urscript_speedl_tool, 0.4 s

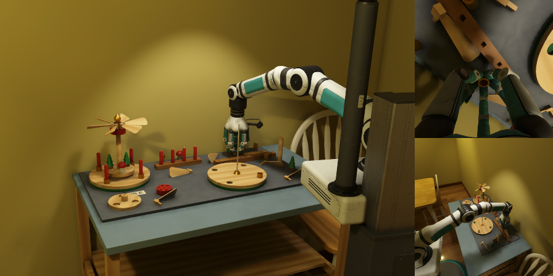R 139 715 1940, 0 100 0, -94 1 -35, 17, tips 0 -16 146, 15 -5 146, 10 13 146, -10 13 146, -16 -5 146. Base. Camera 772, 1 33 95, 100 -2 0

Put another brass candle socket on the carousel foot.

speedl(in_tool([-0.001, -0.002, -0.016, 0.00, 0.00, 0.00]), a=5)
rq_move(252)
set_thumb([0.000, 0.000, 0.000])
set_index([0.000, 0.000, 0.000])
set_middle([0.001, 0.003, 0.000])
set_ring([0.000, 0.000, 0.000])
set_little([0.000, 0.000, 0.000])
set_base([0.000, 0.000, 0.000])
